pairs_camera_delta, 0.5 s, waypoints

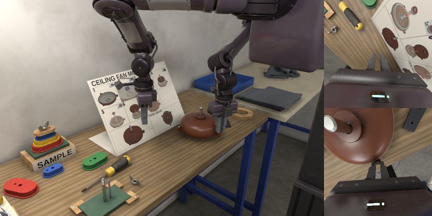R 239 86 1093, -1 91 41, 93 -14 33, 13. L -66 44 992, -1 91 41, -16 -41 90, 13. Base. Camera 577, 1 -91 -41

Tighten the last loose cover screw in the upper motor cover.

R: position x=+55 y=-88 z=-18 rotation rx=+0.0 ry=-0.1 rz=+0.0 grip=+36 | L: position x=-1 y=+0 z=+0 | base forward=+0 left=+0 turn_left=+0.0
